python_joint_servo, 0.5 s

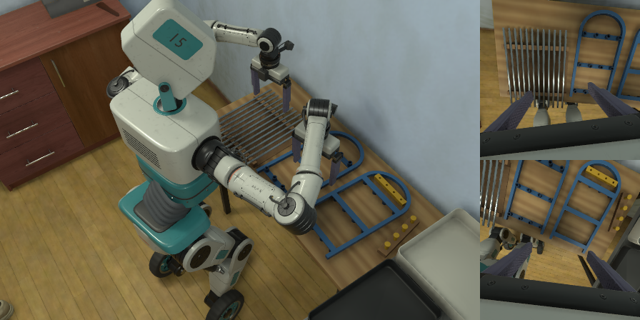R joints 33 109 -9 125 -62 101 -149, 274 -400 1007, 0 0 -100, 0 -100 0, 128. L joints 107 -3 -87 71 106 -98 76, 434 -79 988, 0 0 -100, 0 -100 0, 128. Torso joints 285. Base. Camera -476 -924 2189, 41 48 -78, 69 -72 -8
right.servo_j([0.578, 1.902, -0.157, 2.187, -1.078, 1.754, -2.602])
right.gripper.move(0.128)
left.servo_j([1.875, -0.055, -1.515, 1.247, 1.851, -1.703, 1.329])
left.gripper.move(0.128)
torso.move(0.285)
base.move(0.000, 0.000, 0.000)

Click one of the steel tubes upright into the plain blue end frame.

right.servo_j([0.588, 1.904, -0.165, 2.191, -1.078, 1.754, -2.602])
left.servo_j([1.875, -0.055, -1.514, 1.246, 1.849, -1.702, 1.328])
base.move(-0.002, 0.000, -0.183)
